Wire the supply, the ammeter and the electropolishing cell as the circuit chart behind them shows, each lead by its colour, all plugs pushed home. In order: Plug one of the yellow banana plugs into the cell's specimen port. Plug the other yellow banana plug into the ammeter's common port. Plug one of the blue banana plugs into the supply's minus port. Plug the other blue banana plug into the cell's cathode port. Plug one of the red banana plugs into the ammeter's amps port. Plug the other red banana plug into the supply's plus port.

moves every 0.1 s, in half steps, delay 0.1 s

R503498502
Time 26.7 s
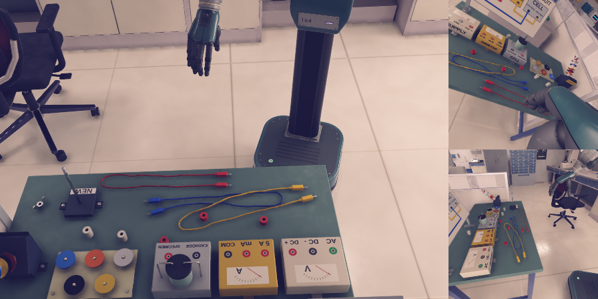C548 R483695507501600501471501404096t515488623i521606624m504606625r487607622l472604602e461635608

Rm500498500
Ri498500500m500481499r500489501l500498501
Ri496500500m500456485r500458494l502476507
Ri495500500m502445462r502437467l506446496
Rm502459456r503449447l507439468
Ri498500500m502482469r502476457l505461455
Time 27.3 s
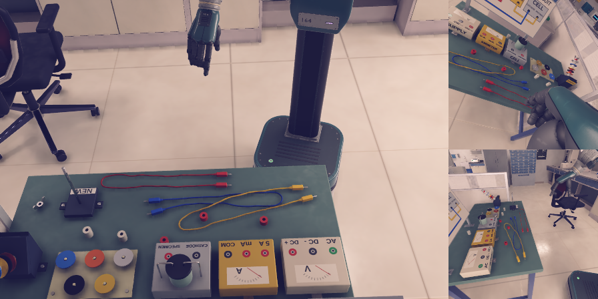C548 R483694507501600501471501404081t515488623i517606624m504561609r488563614l474577609e461635608

Rl501488464
Rm500499494l500500486
Ri500499500m500500495r500501495l500501494
R502494501t500506501i500494501
R502484501t500511501i500489501
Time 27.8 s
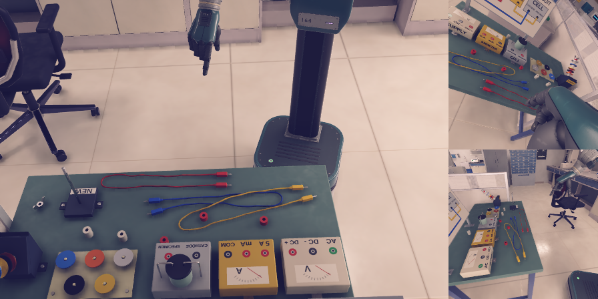C548 R483694507501600501471501404072t515488623i516605624m506543576r490539570l478538562e461635608

R504482500t500512501i500485501
R504490500t500513500i500486500
Rt500513500i500487500
R502500501t500513500i500487500
Rt500513500i500488500
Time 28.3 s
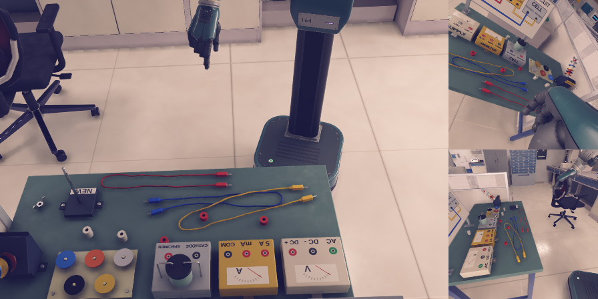C548 R483692507501600501471501404044t515506624i516585625m506544574r490540567l478539560e462634608

Rt500511500i500488500
R503498502t500510500i500489500
R505498503t500509500i500496500
Rt500508500i499495500
Rt500504499i500494499r500500499l501500499
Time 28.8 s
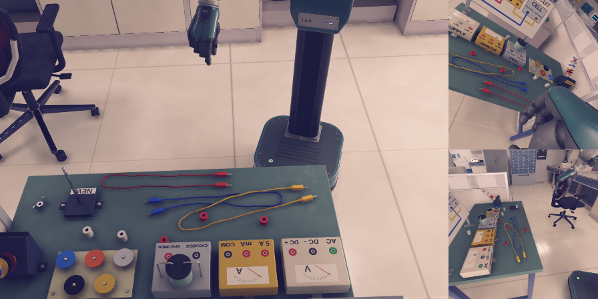C548 R483692507501600501471501404018t515522624i516568625m506544574r490540567l478539560e462634608

Rt501516495i502480494m500500497r500500497l501500498
Rt500501500i500499500m500500501r500501500l501500500
Rt501509498i501493498m500500499r500501499l500501499 B501499501
Rt500495502i499507502m500500502r500500501l500500501 B509496509
Rt500496502i499507502 B521489522
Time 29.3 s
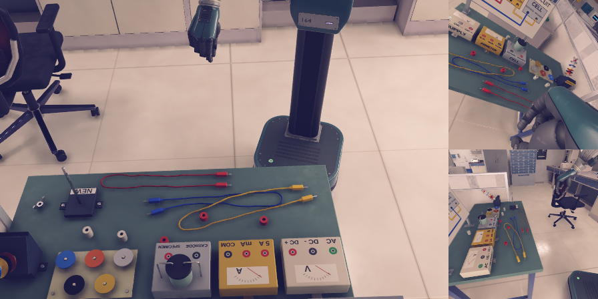C548 R483692507501600501471501404004t516532623i516559624m506543574r490540565l479539559e462634608

Rt499494502 B536482536
B546478546
B550476549
B547478547
B538481539
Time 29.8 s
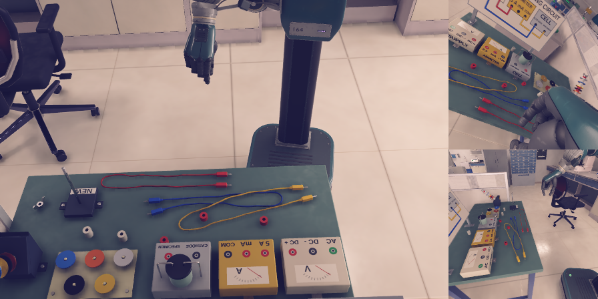C548 R481692482501600501483501401011t515528625i515565626m506544575r490540566l479539560e448634580

B525488526
R506494509 B510495511
hold
hold
hold
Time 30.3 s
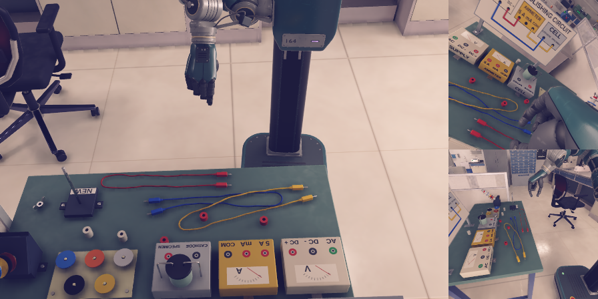C548 R483692465501600501492501400011t515528625i515565626m506544575r490540566l479539560e442634561

hold
hold
hold
hold
hold
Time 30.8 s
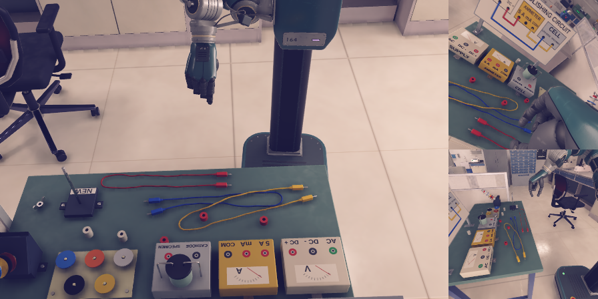C548 R483692466501600501491501400011t515528625i515565626m506544575r490540566l479539560e442634561

hold
hold
hold
R495498501498502499500
R484498500498504496500
R468498499496508491500e481528519
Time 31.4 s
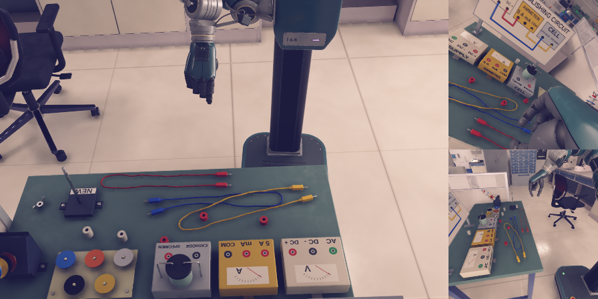C548 R482692466501600500490500400011t515528625i515565626m506544575r490540566l479539560e442634561

R456500499494510487500e474538527
R445504497492514483500e470550531
R438512497492514479500e467562531
R435520495493514477500e464574532
R434530493492514474500e463588526
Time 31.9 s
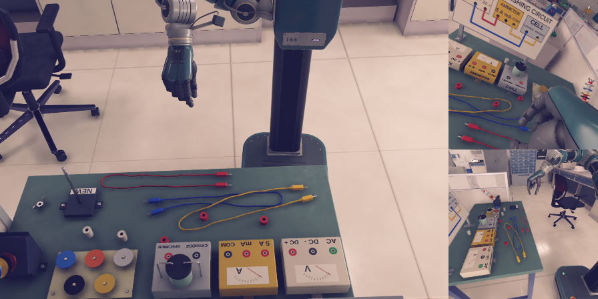C548 R469693464516599494480497402011t515528625i515565626m506544575r490540566l479539560e435645567

R441544490493514470500e464600520
R451560484494512468500e468608511
R467572477494508468500e473614498
R489582468495502469500e478622482
R514588457495498469500e488620462
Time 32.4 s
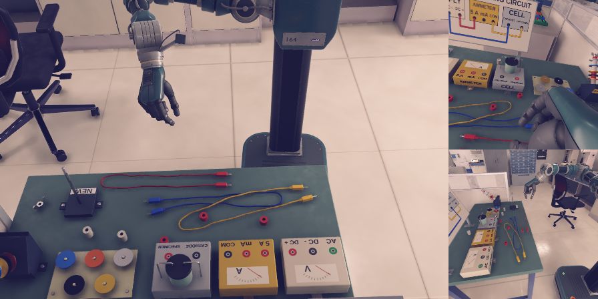C548 R457707459541590486470499405011t515528625i515565626m506544575r490540566l479539560e427670571

R540592447497492470500e496616449
R567592440498488473500e507606431
R593582433499482478500e514590420
R613576433500478481500e523578409
R628564436499476486500e530562401
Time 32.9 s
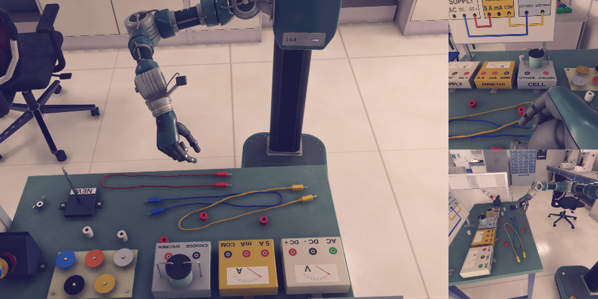C548 R473729444563577491481504402011t515528625i515565626m506544575r490540566l479539560e427699556

R639554442498474492500e537548398
R644540448498472496500e543538400
R641532457497472501500e546524402
R633524466495472504500e546512409
R621518475494474506500e545502419
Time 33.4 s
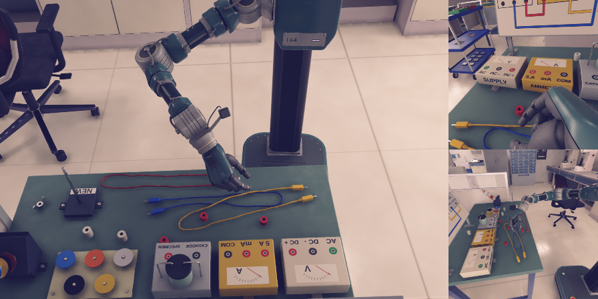C548 R508741431567574506506504400011t515528625i515565626m506544575r490540566l479539560e437711530

R608512481496478507500e543496430
R588508486496482507500e538492441
R571506492495484509500e531490453
R553506495496488507500e524492465
R536502499497492505500e516494477
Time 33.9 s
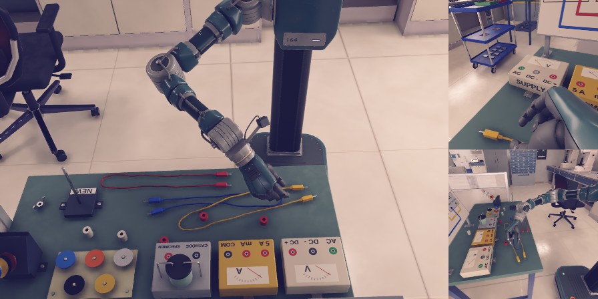C548 R532744427561578515524501403011t515528625i515565626m506544575r490540566l479539560e447709512

R518500502
hold
hold
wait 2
R510504504
R520512505
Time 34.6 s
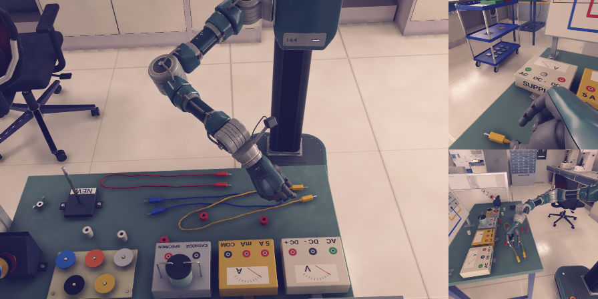C548 R535745427559579516526500403011t515528625i515565626m506544575r490540566l479539560e450708509

R537524509
R548530510
R547536512
R536538510
R521536508
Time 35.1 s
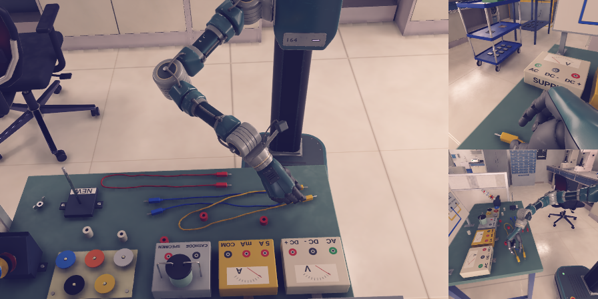C548 R543751429559579516526500403011t515528625i515565626m506544575r490540566l479539560e453712507

R510526504t500504500i500496500
R503518502t500506500i500494500
R503510502t500506500i500494500
R502504501t500505500i501493500
Rt500505500i501494500
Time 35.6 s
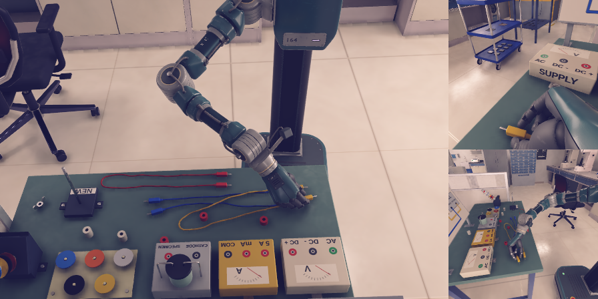C548 R545757430559579516526500403004t515533625i515560626m506544575r490540566l479539560e455715507

Rt500503499i501496499
Rt500509497i501491496m500500498r500500499l500501499
Rt501514495i502486494m500500497r500500497l501500497
Rt502516494i503484494m500500497
Rt502517494m500500497r500500497l501500497
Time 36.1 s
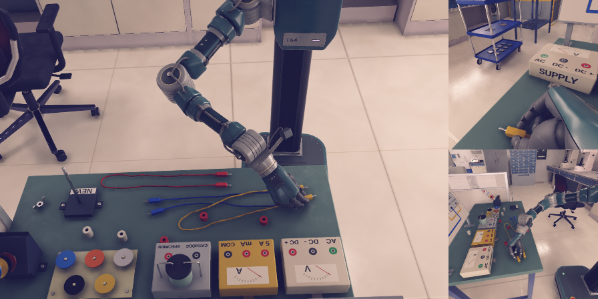C548 R545758430559579516526500403000t515535624i516557625m506544573r490540565l479539558e455715507

Rt502516494m500500497r500500497l501500497
Ri502483494m500500497
Rt502515495m500500497r500500497l500500498
hold
R502488501497498501500i502483493m500500497r500501497l500501498
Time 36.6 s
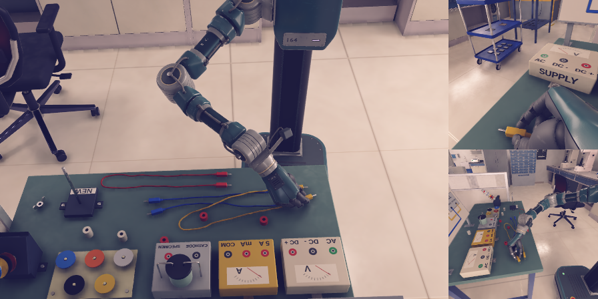C548 R545758430559579516526500403000t515536624i517557626m506544568r490540560l479539554e455715507

R497472501495498504500
R490450496492496509500m500500497r500501498l500501498
R484436495486492515500e488458493
R473428491482490522500i503485494m500501498r500501499l500501499
R465428488479488527500
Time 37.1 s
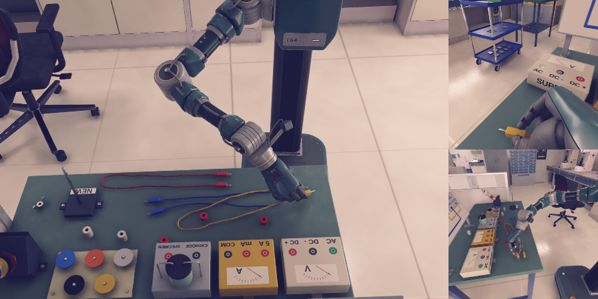C548 R543749429554583513529496404000t515535624i516557626m506544565r490541557l479540552e453710506

R456432485476488528500
R450438481476488528500i502484494m500500499r499501499l500501499
R444446480477488526500
R441450478477488526500
R436456478476488528500
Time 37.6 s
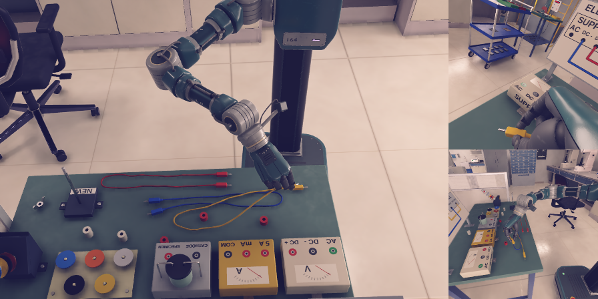C548 R530733424533594499541485410000t515536624i516557626m506545563r490542556l478542551e449699507

R436460478478488529500
R435464476478488529500
R433468475476488528500e484476514
R433472475476488528500
R431476474476490528500
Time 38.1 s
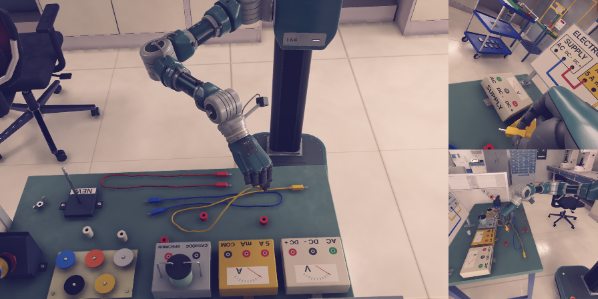C548 R512724416510598481555479419000t515536624i516557626m506545563r490542556l478542551e445693510

R431480472476490528500
R430482473476488528500
R430486473476488528500
R428490472476488528500
R429498471476488528500
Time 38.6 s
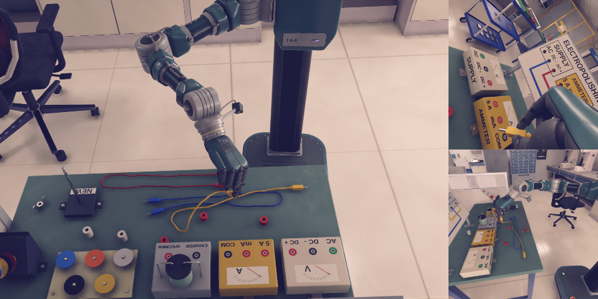C548 R493719408491592461568477430000t515536624i516557626m506545563r490542556l478542551e442691514

R429502471476488528500
R429506471476488528500
R429512471476488528500e495506509
R434520469476488528500
R437530469478488529500
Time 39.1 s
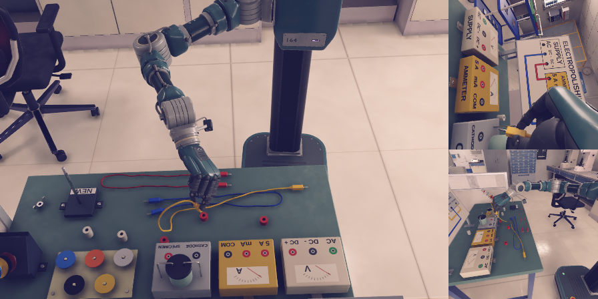C548 R474719399476577441580481442000t515536624i516557626m506545563r490542556l478542551e440693517

R447542472480490525500
R459546475483492520500t504516495r500501500
R474540482487494513500
R486528489493496507500
R495514497
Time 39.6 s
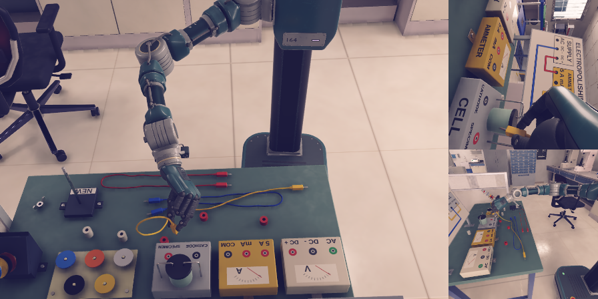C548 R460729391468561428587488452000t517536624i516557626m506545563r490543556l478542550e441699517

R502502501499500502500t501516495
hold
hold
hold
hold
Rt500515494
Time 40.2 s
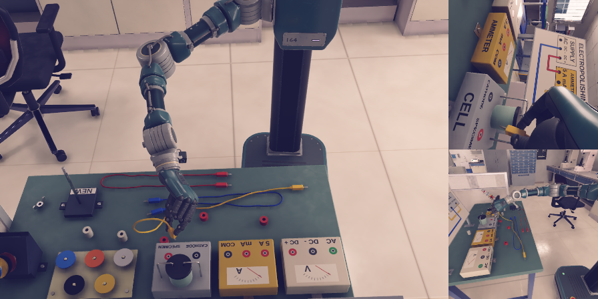C548 R459731390467560427587489452000t517536625i516557626m506545563r490543556l478542550e441700516

R505498503
hold
hold
hold
R500504500502496504500
R497514493504492509500
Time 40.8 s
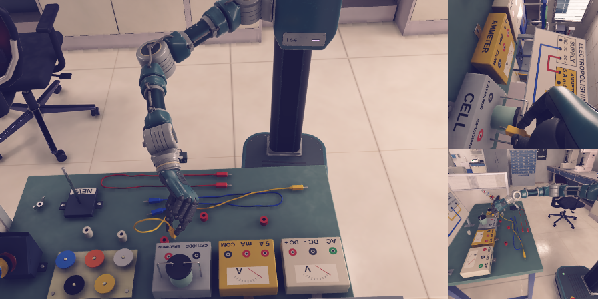C548 R460731390467560427587489452000t516536624i516557626m506545563r490543556l478542550e441700516

R491526485505488515500
R487534478506488518500
R487530478505490515500
R492522483503492511500
R495512490501496505500
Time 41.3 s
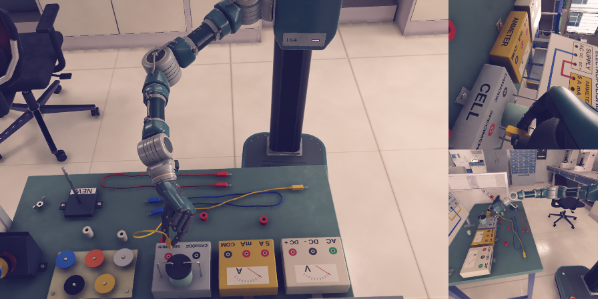C548 R457738385467559426592501460000t516536624i516557626m506545563r490543556l478542550e447703511

R499506495
hold
hold
hold
Rt499515495
R501498503
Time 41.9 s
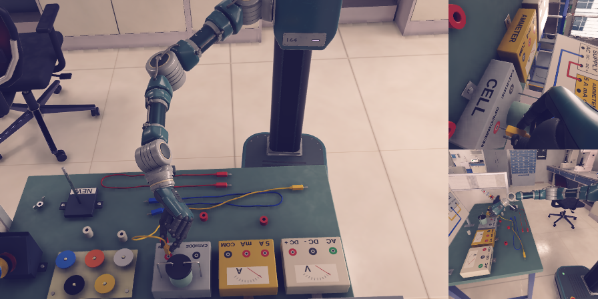C548 R456740384467559426592503462000t516536624i516557626m506545563r490543556l478542550e449704508

hold
R501498503
hold
hold
hold
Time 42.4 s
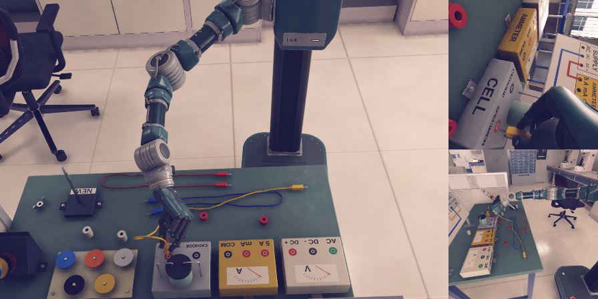C548 R455740384467559426592503462000t514536624i516557626m506545563r490543556l478542550e449704508

R506500501
R509502501t502515495
R508504502
R505506503
R502508504
R503508502
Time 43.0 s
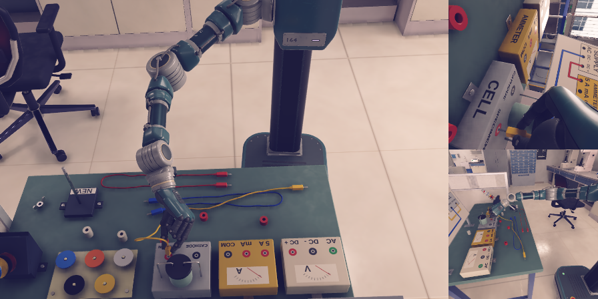C548 R456741383467559426592503462000t515536624i516557626m506545563r490543556l478542550e449705508

R503504502
hold
R501502503
hold
Rt505519493i504480491l500500501
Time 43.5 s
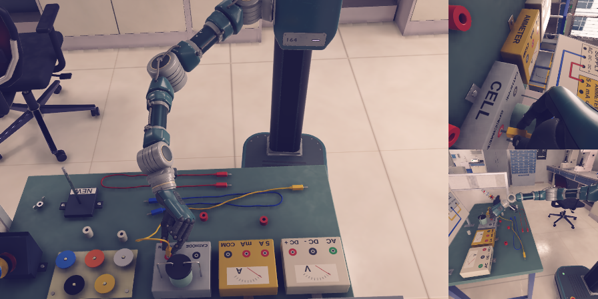C548 R457742383467558426592503462000t514536624i516557626m506545563r490543556l478542550e450705508

R499506502508500498500t506531486i506469483m500500501r500500501
R495510501516500493500t507537480i507463477
R489516503521500492500t507537480i505463477r500501500
R487518506521500492500t509537480m500500499
R487522506521500492500
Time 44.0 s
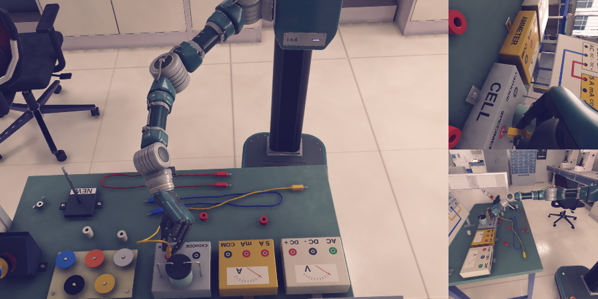C548 R456743383470565431593502462000t513537624i516556625m506545564r490543557l478542551e452704505

R490522505521502492500r500500499
R491526504523502493500
R490530505522502495500
R492528505516500496500
Rt507536480
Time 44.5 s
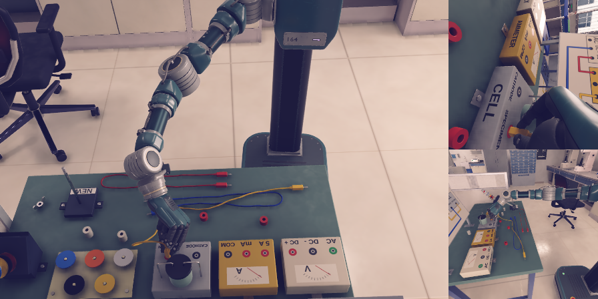C548 R455745383476578442593501463000t513537623i516557626m506545563r490543556l478542551e460700497

R495524509
hold
hold
R497514505
R497506505t506528487i506469485
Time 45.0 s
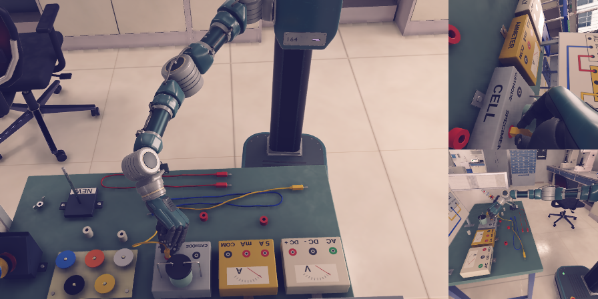C548 R455745384477579443593500463000t512538623i516558626m506545563r490543556l478542551e462700495

R500502504t502510497i502489497
R500500504t499500500i500501500
R500498504t500499500i500501500
Rt500498499i500501499
R502496508t500498499i500501499
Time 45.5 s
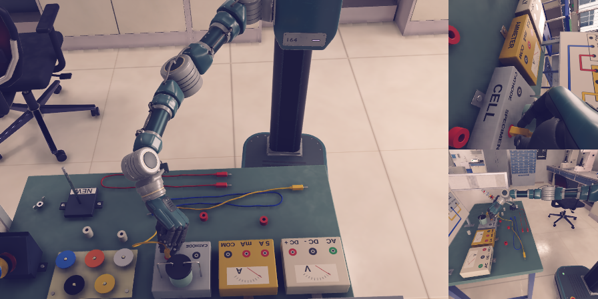C548 R455745384477580445593501463001t512537624i515561626m506545563r490543556l478542551e462699496

R506490513t500494500i499504499m500500502r500499501l500499501
R512480526t501493501i499505499r500500503e461494530
R520468536t502494501m500499507r500499505l501499503e449490541
R526456546501504498500t502497501i500501500m500499504r500497505l501498506
R535450550504506493500t502498501m500499507r500498505
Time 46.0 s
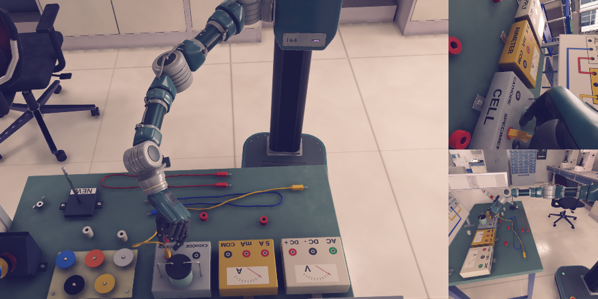C548 R456742388476580445593502462011t513530624i515567625m506544566r490543559l478541553e454698502

R543454552508512486500i500498500m500500505r500499504l500500503
R550462549513516480500m500500505l500500502
R553474544516520477500r500500502
R555484541518522474500i500499500r500500502
R556492539518522471500l501500501
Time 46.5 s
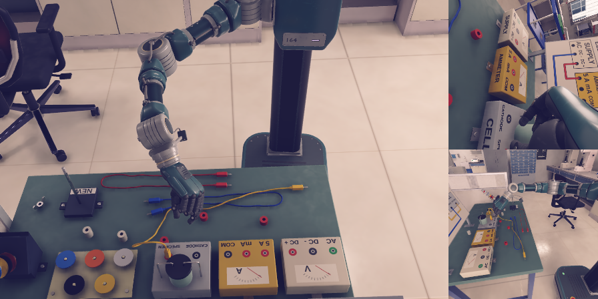C548 R467732400480587455588495452012t515528625i515566625m507543573r490540565l478539559e443694512

R556494539517524473500
R556498539517524473500
R559498538517524473500e490490513
R559502538519522472500e492494514
R557502537518522474500
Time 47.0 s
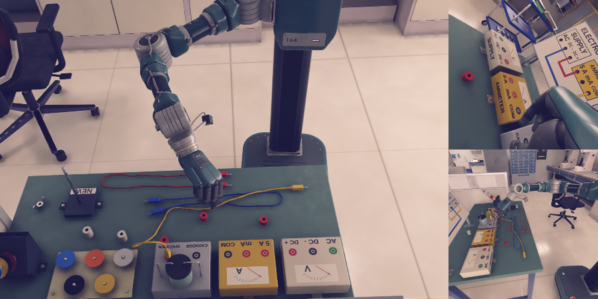C548 R481731410495596472573484434012t515528625i515565625m507543574r490540566l479539560e440692516

R557506537517522473500
R557508537517524473500
R556510539518524474500
R557510537518524474500
R558510535517524473500
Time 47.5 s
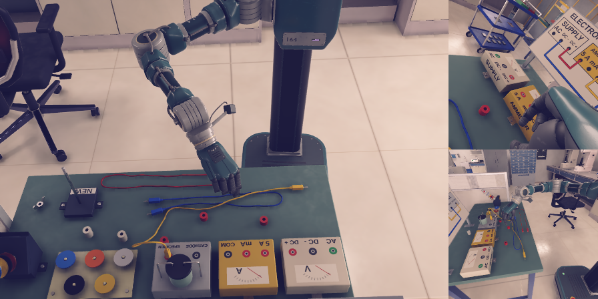C548 R496733421514598487554481418012t515528625i515565625m507543574r490540566l479539560e438693519

R558512535518522471500
R557514537518522471500e496502507
R555518536517524473500e497502505
R556518534518524474500e501512503
R556520534518522474500e501516503
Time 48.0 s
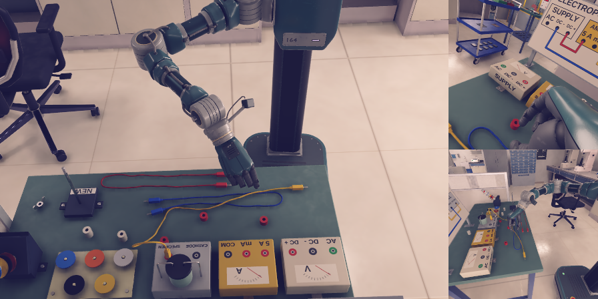C548 R511736430535593497531485406012t515528625i515565625m507543574r490540566l479539560e437694521

R557524533517522473500
R555530533517524473500
R552532530516522474500
R548534525514518481500
R536530517508512486500
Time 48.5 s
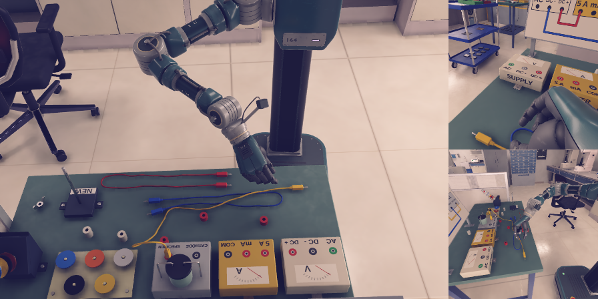C548 R525743438556583501509495401012t515528625i515565625m507543574r490540566l479539560e438699522

R525522513505508491500
R512512507
hold
R502500501500500500500
hold
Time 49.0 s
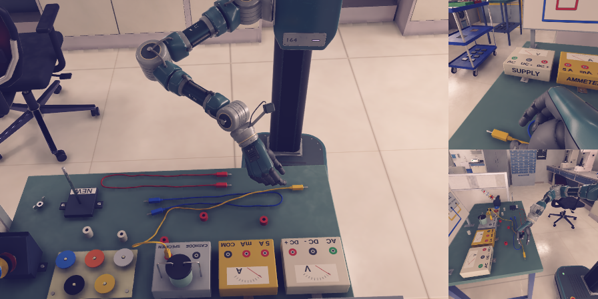C548 R530748441562579502503500400012t515528625i515565625m507543574r490540566l479539560e439703521

hold
hold
R502500501
R503502499
hold
R502500501
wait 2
R511502502
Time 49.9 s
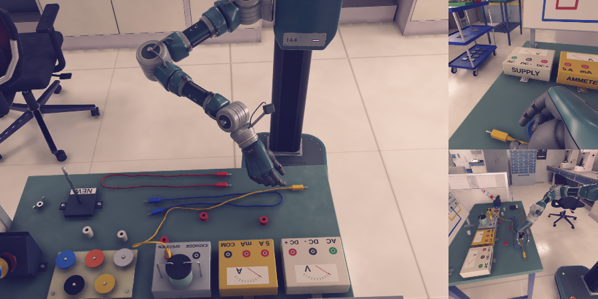C548 R530748440562579502503500400012t515528625i515565625m507543574r490540566l479539560e439704521

R521506501
R535514500
R542522500
R539528501
R528530501
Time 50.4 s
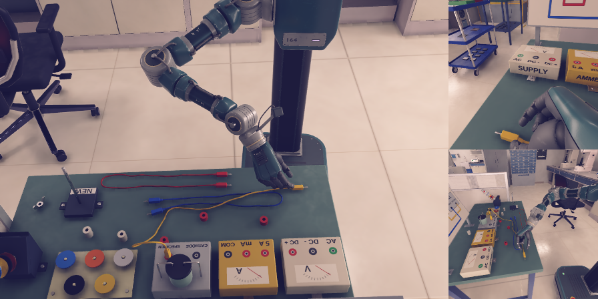C548 R537752440562579502503500400012t515528625i515565625m507543574r490540566l479539560e442707518

R515528502
R508522502t500503500i500498500
R502514501t500506500i500496500
R502510501i500496500
Rt500505500i500495500
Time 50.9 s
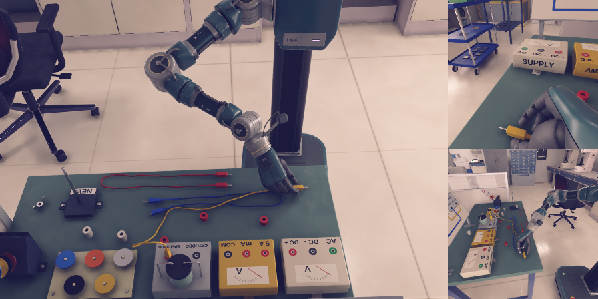C548 R540757440562579502503500400007t515532625i515563625m507543574r490540566l479539560e445711516

Rt500505500i500495500
Rt500505500i501495500
Rt500502500i500499500
Rt500506498i501494498r500500499l500500499
Rt501512496i502488496m500500497r500500497l500500497
Rt500509497i501491497
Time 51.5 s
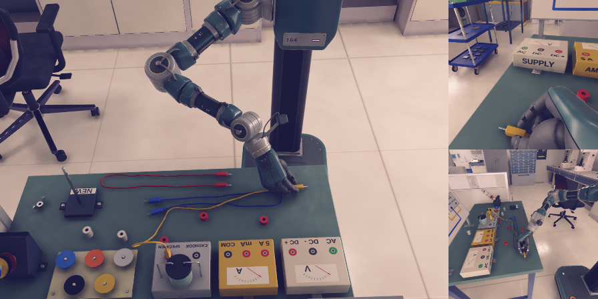C548 R540758440562579502503500400001t515535625i516559626m507543574r490540566l479539559e445712516

Rt500506498i501494498m500500497r500500497
Ri501494498m500500497r500500497l501501498
Rm500500497l501501498
R501498503m500500497r500500497l500501498
R502488501498500503500
R501474498498498508500m500500497r500501497l500500498e498478492
